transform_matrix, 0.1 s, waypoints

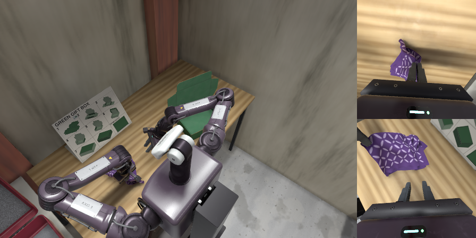R 419 -159 920, 31 45 -84, 86 -50 5, 30. L 371 47 918, 14 -3 -99, 0 100 -3, 3. Base. Camera -177 302 2073, 40 -50 -77, -77 -64 1
right matrix: 0.401 0.862 0.310 0.419 0.737 -0.505 0.450 -0.159 0.544 0.049 -0.838 0.920; gripper: 0.030
left matrix: -0.990 0.000 0.139 0.371 -0.004 1.000 -0.029 0.047 -0.139 -0.029 -0.990 0.918; gripper: 0.003
base: 0.000 0.000 0.000

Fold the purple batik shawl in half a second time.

right matrix: 0.401 0.862 0.311 0.419 0.737 -0.505 0.449 -0.158 0.544 0.049 -0.838 0.920
left matrix: -0.982 0.002 0.191 0.360 -0.008 0.999 -0.052 0.045 -0.191 -0.052 -0.980 0.953; gripper: 0.001
